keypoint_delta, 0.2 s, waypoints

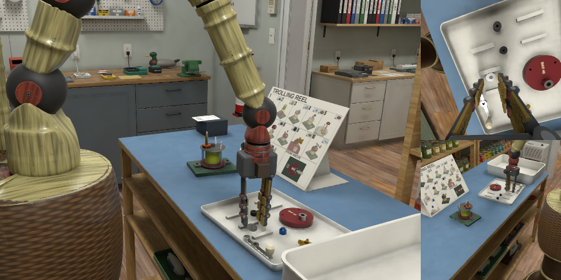R 120 507 952, 0 100 0, 96 0 29, 35. Camera 553, 1 30 95, 100 -2 0

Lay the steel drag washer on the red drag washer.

R500500500500499500501499500
